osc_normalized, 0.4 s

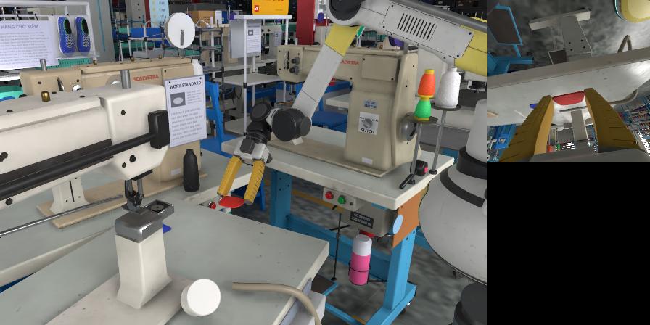R 592 190 846, -20 68 -71, -96 -28 0, 63. Camera -90 836 1308, 66 -66 -36, -71 -71 0

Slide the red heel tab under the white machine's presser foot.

[-0.115, 0.358, 0.458, 0.003, 0.004, -0.014, -0.03]
